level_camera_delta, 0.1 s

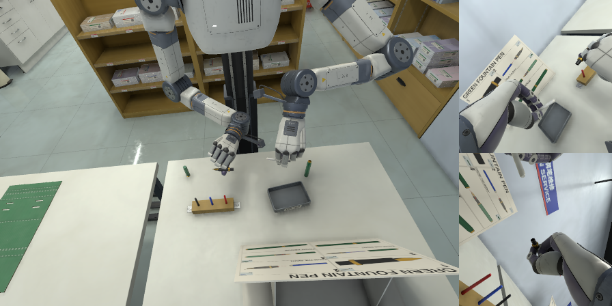R -109 587 410, -56 44 -70, 13 -79 -60, 0, tips 35 65 103, 21 42 64, 6 40 64, -10 38 59, -22 37 55. L 97 554 422, 0 100 -1, 28 0 96, 1, tips 15 -37 124, 23 -53 126, 5 -53 125, -10 -43 56, -22 -42 51. Base. Camera 755, -9 76 64, 99 11 0

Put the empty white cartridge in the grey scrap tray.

R500500500t495515480i500500500m500500500r500500500l501500500 L527503496499484503499t502481493i498511496m500509496r500500500l500500500
